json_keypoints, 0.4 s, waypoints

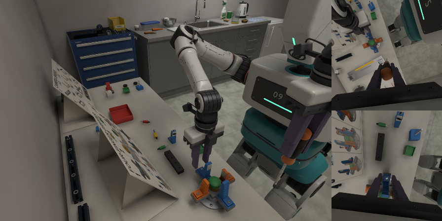R 404 -62 95, 0 0 -100, -100 3 0, 36. L 337 154 325, 0 0 -100, -97 25 0, 30. Base. Camera 726 263 636, -40 -71 -57, -86 50 -2
{"right": {"points": [403.6, -62.5, 215.1, 431.7, -63.2, 95.1, 376.0, -61.4, 95.0]}, "left": {"points": [337.2, 154.7, 445.1, 313.2, 160.5, 325.1, 361.6, 148.1, 325.2]}, "base": [0.0, 0.0, 0.000]}

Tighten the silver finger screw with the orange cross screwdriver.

{"right": {"points": [395.9, -155.0, 237.1, 430.4, -155.9, 117.3, 362.4, -153.7, 117.0]}, "left": {"points": [367.1, 57.5, 508.2, 357.7, 59.7, 388.2, 377.1, 54.8, 388.3]}}
